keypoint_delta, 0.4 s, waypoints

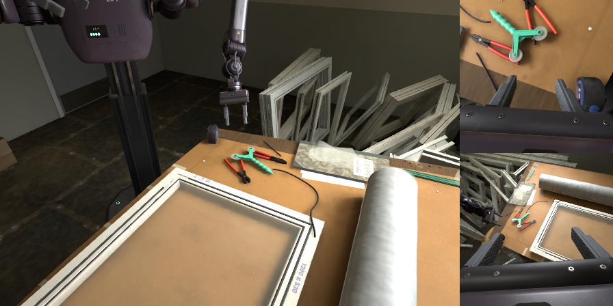R -365 96 718, 82 57 -2, -2 -1 -100, 110. L 25 547 985, 9 87 -49, -98 17 13, 62. Camera 649, 0 58 81, 100 0 0

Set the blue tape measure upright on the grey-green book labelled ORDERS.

R500500500500499500500499500 L414506529469485492472513502
